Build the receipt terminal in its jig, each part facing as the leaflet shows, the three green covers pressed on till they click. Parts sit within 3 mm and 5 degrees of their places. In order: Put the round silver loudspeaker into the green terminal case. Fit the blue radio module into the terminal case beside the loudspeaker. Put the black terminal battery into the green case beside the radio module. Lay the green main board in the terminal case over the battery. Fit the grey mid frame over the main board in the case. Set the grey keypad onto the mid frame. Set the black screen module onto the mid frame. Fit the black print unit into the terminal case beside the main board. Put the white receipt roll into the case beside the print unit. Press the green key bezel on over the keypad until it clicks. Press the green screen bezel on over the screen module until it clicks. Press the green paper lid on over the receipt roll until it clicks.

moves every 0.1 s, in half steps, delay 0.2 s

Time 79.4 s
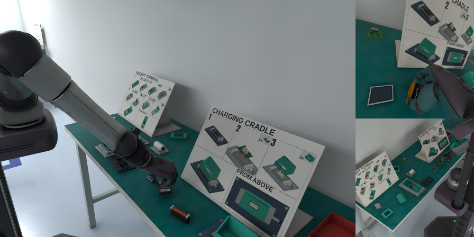C522 R487632440501597525599496510025t515519624i515574625m507543569r490540561l479539555e410514393

R432466578489530449500m500500497r500501498l500501498e549558497
R429476583493530450500e583600503
R423486593503532458500e610634518
R417492601515534469500m500501499r500501499l500501499e622660540
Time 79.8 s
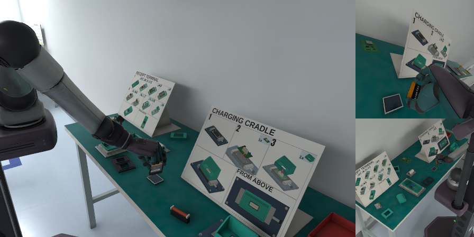C522 R479620450530595514595471496025t515519624i515574625m507543566r490541559l479540553e411513394

R411498609527534485500e617672558
R408500612535532499500e601674575
R417502601536528509500m500501499r499501499e576656575
R429502589532524512500e562626585
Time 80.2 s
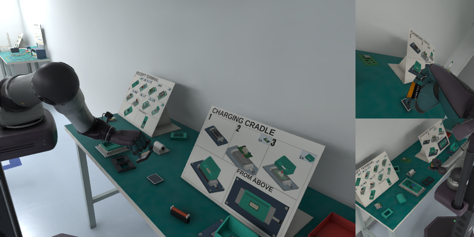C522 R465617468554584509583450474025t515519624i515574625m507544563r490542557l478541551e430537399

R436504579528520513500e570538624
R432502586532522518500
R424498601536524528500
R414502612536526534500
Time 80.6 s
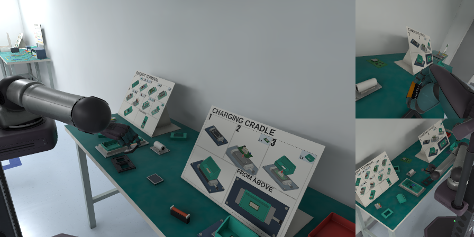C522 R452617485551584518579463452026t515519624i515574625m507545562r489543556l478541551e443558414

R411506615532526533500e529462685
R413514610524526527500e513458689
R419522600515524517500e496462687
R438536577509518510500e484472656
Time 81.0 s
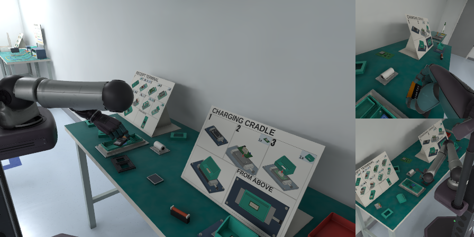C522 R438618504540587530575488435026t515519624i515574625m507545562r489543556l478541551e452553444

R458546551505514505500e480484617
R478538527e485490568
R490522509
hold
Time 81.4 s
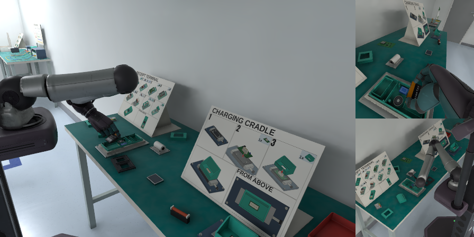C522 R426624518537587531567498426026t515519624i515574625m507545562r489543556l478541551e450548473

hold
hold
R499500498
R498504499502502501500e497492505
R498508499e496486509
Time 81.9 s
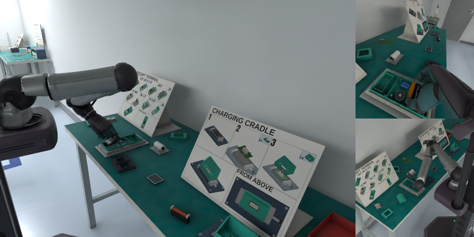C522 R425627520537587531566499425026t515519624i515574625m507545562r489543556l478541551e450547477

R498508499e493482514
R499510496e495484512
R499510496e493482514
R499510498e495480514
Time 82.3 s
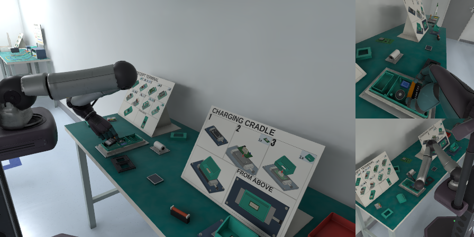C522 R425628520537587532565500424026t515519624i515574625m507545562r489543556l478541551e449546478

R499510498e492480517
R499510498e492482517
R499510498e492482517
R499508498e490482517
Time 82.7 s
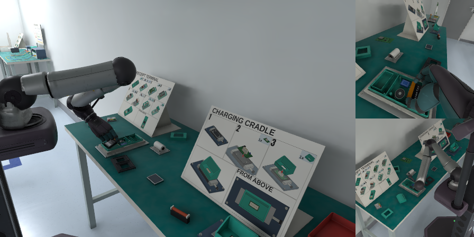C522 R425630520537587532565500424026t515519624i515574625m507545562r489543556l478541551e448543481

R498510499e491482519
R498508499500504500500e489480522
R498506499500516500500e485480529
R498502499500522500500e483480529
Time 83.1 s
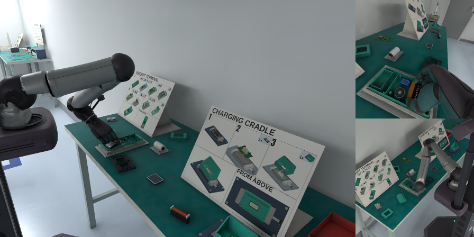C522 R425632520537587532565500424026t515519624i515574625m507545562r489543556l478541551e446540484

R495500495500514500500
R492498494500500500500
hold
hold
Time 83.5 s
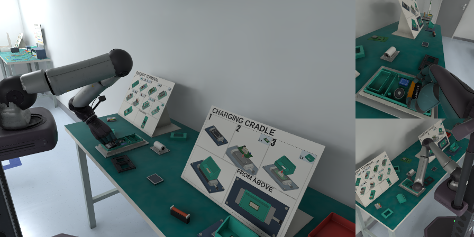C522 R424633520540587528558500419026t515519624i515574625m507545562r489543556l478541551e443536489

hold
Rt501513498i501488498
Rt500503500i500497500
R499498498502500499500t500498500i500501500
Rt500496500i500503500
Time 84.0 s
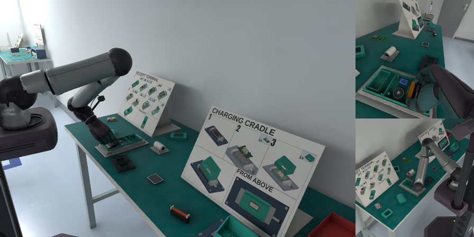C522 R424633519539587529560500420026t515519624i515574625m507545562r489543556l478541551e443536489

Ri500503500
R499494498
R498474499
R498456499t500498500
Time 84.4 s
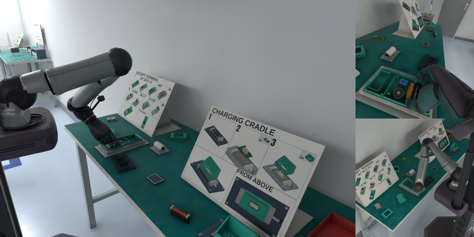C522 R424632519539587530560500420030t515516624i515578625m507545562r489543556l478541551e443536489

R499458496m500499504r500498502l500499501
Rm500499506r500498506l501498505
Rm500500506r500500505l500499504
Rm500500506r500500503l500499503
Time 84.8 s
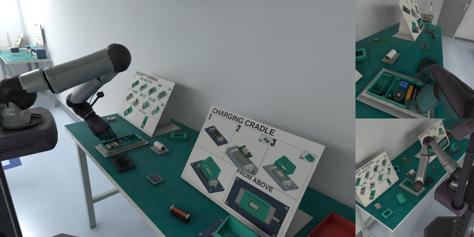C522 R423627519539587530560500420032t515514624i515579625m507545563r490542556l478541551e443531487

Ri500501500m500500505r500500502l500500502
Rm500499504
Rt500497501i500504501r500500502l501500502
Rt500489501i500513501r500500502
